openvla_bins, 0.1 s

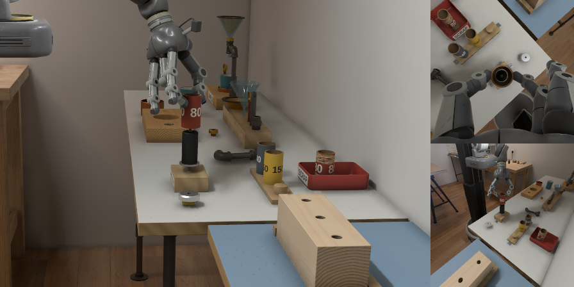R -58 -109 1672, 37 92 -8, -60 17 -78, 41, tips 0 -34 176, 30 98 175, 0 31 178, -30 98 175. Camera 1330, 3 -97 -24

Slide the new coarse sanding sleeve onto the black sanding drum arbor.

128 130 128 128 128 128 44 128 128 128 128 128 128 128 128 128 128 128 128
